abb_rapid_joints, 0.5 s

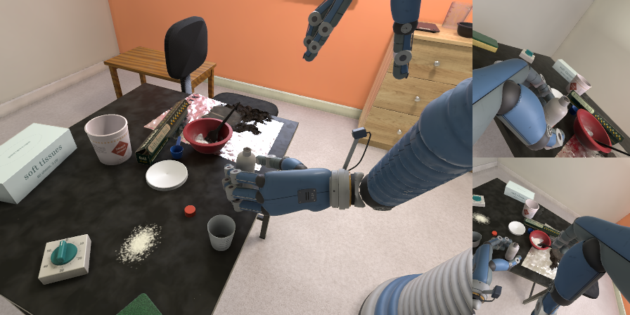R joints 143 -2 38 108 92 36 -79, 654 18 362, 0 0 -100, 100 0 0, 154, tips 26 -17 196, 37 167 199, 7 168 200, -22 168 194. L joints 86 11 32 90 6 80 44, 817 150 81, 82 -43 -36, -47 -88 -1, 72, tips 26 -26 198, 37 -124 200, 7 -124 200, -22 -125 194. Torso joints 304. Camera 626 638 551, 32 -70 -64, -89 -46 5
T_ROB_R: MoveAbsJ [143.1,-1.7,38.1,108.2,91.9,36.0,-78.8], vmax, fine, tool0;
T_ROB_R: g_MoveTo 153.6;
T_ROB_R: Set_thumb [26.3,-17.3,196.4];
T_ROB_R: Set_index [37.1,167.0,198.5];
T_ROB_R: Set_middle [7.0,167.8,199.6];
T_ROB_R: Set_ring [-22.1,168.4,193.7];
T_ROB_L: MoveAbsJ [85.7,11.0,32.1,90.3,6.3,80.3,44.4], vmax, fine, tool0;
T_ROB_L: g_MoveTo 72.4;
T_ROB_L: Set_thumb [26.3,-25.6,197.8];
T_ROB_L: Set_index [37.2,-123.9,199.6];
T_ROB_L: Set_middle [7.0,-123.9,199.5];
T_ROB_L: Set_ring [-22.1,-124.7,193.5];
Set_torso [303.7];

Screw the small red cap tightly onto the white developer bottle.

T_ROB_R: MoveAbsJ [140.3,-0.9,35.1,110.3,75.7,30.9,-58.2], vmax, fine, tool0;
T_ROB_R: g_MoveTo 133.5;
T_ROB_R: Set_thumb [26.4,-2.5,198.0];
T_ROB_R: Set_index [37.0,151.7,199.8];
T_ROB_R: Set_middle [7.0,153.2,199.6];
T_ROB_R: Set_ring [-22.0,153.5,193.7];
T_ROB_L: MoveAbsJ [89.8,12.9,31.4,96.9,7.7,80.9,42.3], vmax, fine, tool0;
T_ROB_L: g_MoveTo 72.1;
T_ROB_L: Set_thumb [26.6,-25.3,198.0];
T_ROB_L: Set_middle [7.1,-124.5,199.4];
T_ROB_L: Set_ring [-22.1,-124.2,193.4];
